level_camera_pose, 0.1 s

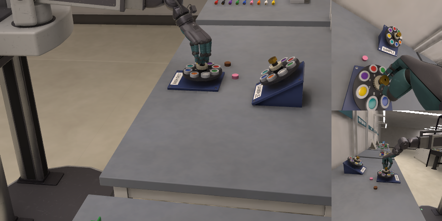R 81 738 1856, -1 100 1, 73 2 -69, 22, tips 15 28 121, 21 66 123, 4 63 123, -12 58 119, -28 60 108. Base. Camera 831, -3 45 89, 100 7 0
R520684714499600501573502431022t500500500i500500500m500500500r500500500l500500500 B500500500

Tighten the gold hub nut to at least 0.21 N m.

R520684714499600500530500405007t501511497i499490498m500495498
